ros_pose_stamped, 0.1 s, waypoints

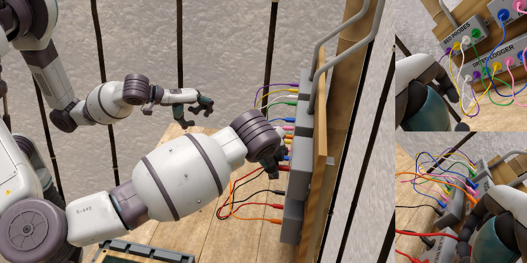R 765 -225 262, 36 11 -93, 26 94 21, 0, tips 26 47 132, 28 66 135, 9 56 79. L 563 159 181, 48 14 -87, -83 -24 -50, 21, tips 24 -29 133, 25 -88 135, 9 -54 93. Base. Camera 572 -1038 872, -1 85 -52, 100 2 0
right_pose: {position: {x: 0.7650, y: -0.2245, z: 0.2618}, orientation: {x: 0.150, y: 0.970, z: 0.083, w: 0.171}}
right_gripper: {position: 0.0000}
right_thumb: {thumb_x: 0.0265, thumb_y: 0.0473, thumb_z: 0.1325}
right_index: {index_x: 0.0285, index_y: 0.0662, index_z: 0.1349}
right_middle: {middle_x: 0.0087, middle_y: 0.0556, middle_z: 0.0788}
left_pose: {position: {x: 0.5634, y: 0.1595, z: 0.1813}, orientation: {x: -0.772, y: 0.582, z: -0.152, w: 0.208}}
left_gripper: {position: 0.0213}
left_thumb: {thumb_x: 0.0241, thumb_y: -0.0291, thumb_z: 0.1333}
left_index: {index_x: 0.0250, index_y: -0.0876, index_z: 0.1351}
left_middle: {middle_x: 0.0087, middle_y: -0.0539, middle_z: 0.0926}
base: {forward: 0.0000, left: 0.0000, turn_left: 0.000}

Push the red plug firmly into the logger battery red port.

right_pose: {position: {x: 0.7648, y: -0.2246, z: 0.2638}, orientation: {x: 0.151, y: 0.971, z: 0.084, w: 0.167}}
right_gripper: {position: 0.0027}
right_thumb: {thumb_x: 0.0240, thumb_y: 0.0397, thumb_z: 0.1330}
right_index: {index_x: 0.0267, index_y: 0.0763, index_z: 0.1352}
right_middle: {middle_x: 0.0087, middle_y: 0.0531, middle_z: 0.0906}
left_pose: {position: {x: 0.5667, y: 0.1583, z: 0.1804}, orientation: {x: -0.769, y: 0.585, z: -0.150, w: 0.209}}
left_gripper: {position: 0.0215}
left_thumb: {thumb_x: 0.0241, thumb_y: -0.0289, thumb_z: 0.1333}
left_index: {index_x: 0.0247, index_y: -0.0876, index_z: 0.1349}
left_middle: {middle_x: 0.0087, middle_y: -0.0540, middle_z: 0.0927}
base: {forward: 0.0002, left: 0.0000, turn_left: 0.000}
